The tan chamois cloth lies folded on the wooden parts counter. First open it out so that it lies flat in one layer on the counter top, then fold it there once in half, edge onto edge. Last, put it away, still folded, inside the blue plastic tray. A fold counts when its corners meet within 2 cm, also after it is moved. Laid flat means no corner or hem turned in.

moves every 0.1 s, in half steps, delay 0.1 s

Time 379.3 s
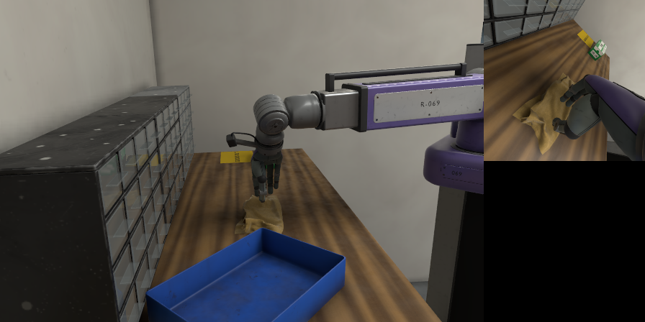C516 R511584470501599489491511599035t515522622i521573623m504572623r487573619l472575608e541531451

R530470548504494499500
R526478539
R516486522
R506494510
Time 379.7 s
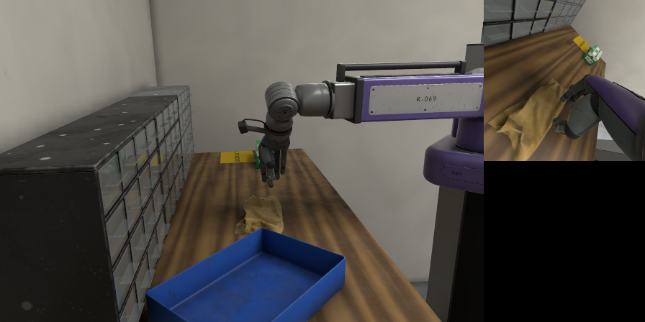C516 R516578478501600491488509599035t515522622i521573623m504572623r487573619l472575608e547527458

hold
hold
hold
R494504517506506501500
R486510536510512500500
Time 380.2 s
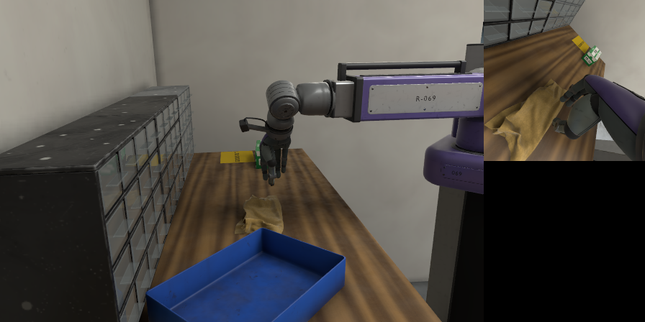C516 R516578479501600492488508599035t515522622i521573623m504572623r487573619l472575608e548526459

R476516554516518500500
R472518561518520500500
R471520567520522500500
R470520569522522501500
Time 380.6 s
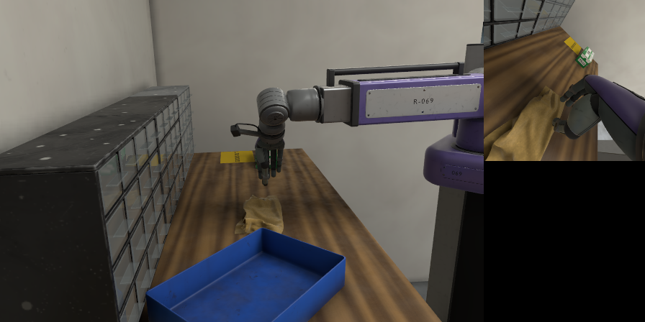C516 R512581488501600500498500600035t515522622i521573623m504572623r487573619l472575608e541530462

R470522569523522499500
R468522569520520500500
R470526569516516500500
R473530566510510500500
